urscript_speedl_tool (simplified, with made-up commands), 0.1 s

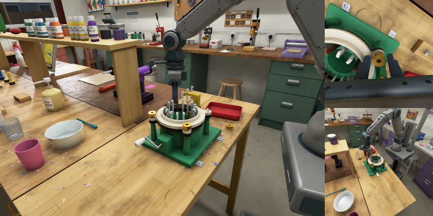R 39 309 712, 0 100 0, 6 0 100, 36. Camera 1312, -2 44 90, 100 4 0

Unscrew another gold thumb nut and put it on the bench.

speedl(in_tool([0.001, -0.007, -0.004, 0.00, 0.00, 0.00]), a=5)
rq_move(255)
